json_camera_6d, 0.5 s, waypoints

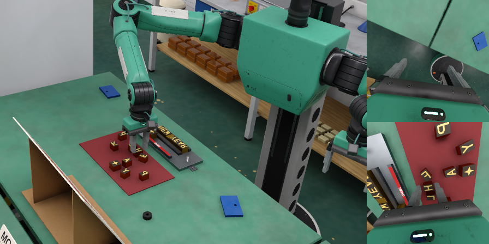R -152 86 1780, -8 85 52, -81 24 -53, 36. L 444 151 1412, -9 85 52, -78 -39 49, 110. Base. Camera 1055, 9 -85 -52
{"right": {"position": [-0.152, 0.086, 1.780], "rotation": [0.575, 0.465, -0.673, -0.814, 0.241, -0.529], "gripper": 0.036}, "left": {"position": [0.444, 0.151, 1.412], "rotation": [-0.622, 0.360, -0.695, -0.777, -0.389, 0.494], "gripper": 0.110}, "base": [0.000, 0.000, 0.000]}

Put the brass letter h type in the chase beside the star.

{"right": {"position": [-0.153, 0.100, 1.788], "rotation": [0.575, 0.468, -0.671, -0.814, 0.243, -0.528], "gripper": 0.000}, "left": {"position": [0.444, 0.151, 1.412], "rotation": [-0.622, 0.361, -0.695, -0.777, -0.388, 0.495], "gripper": 0.110}, "base": [0.000, 0.000, 0.000]}
